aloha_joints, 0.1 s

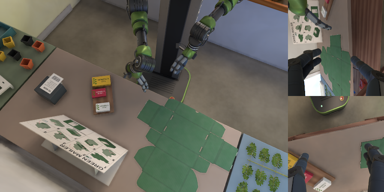R joints -27 11 80 -31 -113 -57, 471 -77 949, 2 4 -100, 22 97 4, 126, tips 0 -75 146, 12 74 147, -12 74 147. L joints -19 -36 125 0 -74 -3, 357 118 1012, 76 -30 -58, -53 22 -82, 69, tips 0 44 146, 12 -42 147, -12 -42 147. Torso joints 826. Base. Camera 983 169 1936, -41 -15 -90, -36 93 1
[-0.334, -0.624, 2.177, 0.008, -1.293, -0.048, 0.55, 0.000, 0.044, 0.146, 0.012, -0.042, 0.147, -0.012, -0.042, 0.147, -0.473, 0.191, 1.396, -0.547, -1.978, -0.988, 1.00, 0.000, -0.075, 0.146, 0.012, 0.074, 0.147, -0.012, 0.074, 0.147, 0.826, 0.000, 0.000, 0.000]

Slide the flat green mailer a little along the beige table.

[-0.335, -0.623, 2.177, 0.009, -1.294, -0.049, 0.55, 0.000, 0.044, 0.146, 0.012, -0.042, 0.147, -0.012, -0.042, 0.147, -0.472, 0.191, 1.395, -0.547, -1.978, -0.989, 1.00, 0.000, -0.075, 0.146, 0.012, 0.074, 0.147, -0.012, 0.074, 0.147, 0.826, 0.038, 0.043, 0.015]
